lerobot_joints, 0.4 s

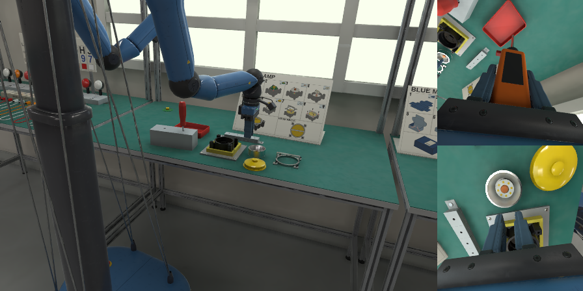R joints 20 6 86 1 -92 -117, 454 -347 90, 0 1 -100, -99 -13 0, 19. L joints -20 20 108 7 -114 -22, 529 23 322, 20 -19 -96, 71 70 1, 46. Torso joints 830. Base. Camera -693 -817 567, 81 43 -40, 48 -88 3
{"right_j1.pos": 19.6, "right_j2.pos": 6.4, "right_j3.pos": 86.0, "right_j4.pos": 0.5, "right_j5.pos": -92.4, "right_j6.pos": -117.3, "right_grip.pos": 20, "left_j1.pos": -20.5, "left_j2.pos": 20.4, "left_j3.pos": 108.4, "left_j4.pos": 6.7, "left_j5.pos": -114.1, "left_j6.pos": -21.5, "left_grip.pos": 49, "t1.pos": 830.1, "forward.pos": 0.0, "left.pos": 0.0, "turn_left.pos": 0.0}

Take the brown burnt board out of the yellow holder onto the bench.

{"right_j1.pos": 8.5, "right_j2.pos": 0.1, "right_j3.pos": 92.4, "right_j4.pos": 0.7, "right_j5.pos": -92.7, "right_j6.pos": -106.1, "right_grip.pos": 29, "left_j1.pos": -20.5, "left_j2.pos": 20.5, "left_j3.pos": 108.5, "left_j4.pos": 6.7, "left_j5.pos": -114.2, "left_j6.pos": -21.5, "left_grip.pos": 39, "t1.pos": 830.2, "forward.pos": 0.0, "left.pos": 0.0, "turn_left.pos": 0.0}
